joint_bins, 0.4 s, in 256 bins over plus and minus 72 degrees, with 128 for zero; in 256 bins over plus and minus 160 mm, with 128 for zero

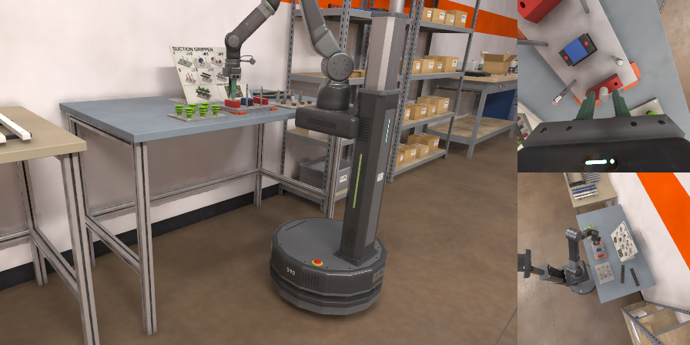R joints -49 38 97 0 45 -14, 402 291 927, 0 0 -100, -89 46 0, 32. Torso joints 490. Base. Camera -880 1415 1153, 66 -68 -33, -70 -71 5

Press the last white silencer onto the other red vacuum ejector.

129 122 127 128 135 129 73 128 128 128 128
